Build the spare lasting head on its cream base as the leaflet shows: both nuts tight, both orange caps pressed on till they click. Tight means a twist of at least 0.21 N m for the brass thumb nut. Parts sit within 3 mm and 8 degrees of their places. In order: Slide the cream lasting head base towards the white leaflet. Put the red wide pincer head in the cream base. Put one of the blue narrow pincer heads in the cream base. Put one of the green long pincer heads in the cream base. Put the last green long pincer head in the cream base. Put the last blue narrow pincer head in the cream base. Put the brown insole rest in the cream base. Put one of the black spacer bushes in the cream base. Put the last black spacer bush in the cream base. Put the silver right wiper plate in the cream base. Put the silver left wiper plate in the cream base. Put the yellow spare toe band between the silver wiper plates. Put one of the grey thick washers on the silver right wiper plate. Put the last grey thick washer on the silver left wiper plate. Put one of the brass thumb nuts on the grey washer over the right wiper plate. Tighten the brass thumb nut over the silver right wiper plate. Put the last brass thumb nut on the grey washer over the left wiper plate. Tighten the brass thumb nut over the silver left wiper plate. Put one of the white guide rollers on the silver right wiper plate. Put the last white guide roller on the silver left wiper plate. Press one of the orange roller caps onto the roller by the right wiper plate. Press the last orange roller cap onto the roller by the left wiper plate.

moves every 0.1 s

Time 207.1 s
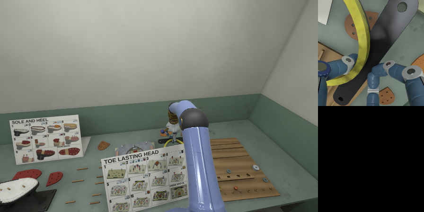C533 R522669404500600497484503599014t500474647i504508640m494508640e531571332

R446498500499499500500
R446498500499499500500
R445498500499499500500
R446499501499499500500
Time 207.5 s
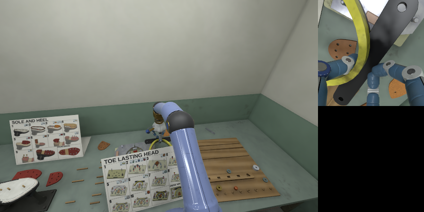C533 R503669404501600497483503599014t500474647i504508640m494508640e520574333

R446498501499498500500
R447499500
R446499500499499500500
R447500500499499500500
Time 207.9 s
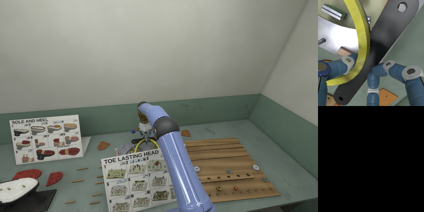C533 R480669404501600496482504598014t500474647i504508640m494508640e508582334

R451503501499499500500
R456507500499499500500
R469511500
R482513500
